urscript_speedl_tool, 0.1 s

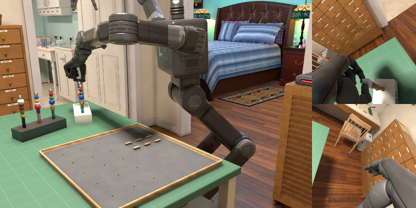R -382 -55 1680, 0 100 0, -97 0 -26, 96, tips 15 -12 123, 21 106 124, 4 106 125, -13 107 122, -28 104 102. L -353 281 1318, 0 100 -1, 75 -1 -66, 3, tips 18 -34 106, 19 -58 107, 7 -45 62, -10 -42 56, -22 -42 51. Base. Camera 423, 0 28 96, 100 1 0

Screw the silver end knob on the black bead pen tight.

speedl(in_tool([0.000, 0.000, 0.000, 0.00, 0.00, 0.00]), a=5) # right
rq_move(0) # right
set_thumb([0.000, 0.000, 0.000]) # right
set_index([0.000, 0.000, 0.000]) # right
set_middle([0.000, 0.000, 0.000]) # right
set_ring([0.000, 0.000, 0.000]) # right
set_little([0.000, 0.000, 0.000]) # right
speedl(in_tool([0.000, 0.000, 0.000, 0.00, 0.00, 1.32]), a=5) # left
rq_move(255) # left
set_thumb([0.000, 0.000, 0.000]) # left
set_index([0.000, 0.000, 0.000]) # left
set_middle([0.000, 0.000, 0.000]) # left
set_ring([0.000, 0.000, 0.000]) # left
set_little([0.000, 0.000, 0.000]) # left
set_base([0.000, 0.000, 0.00])
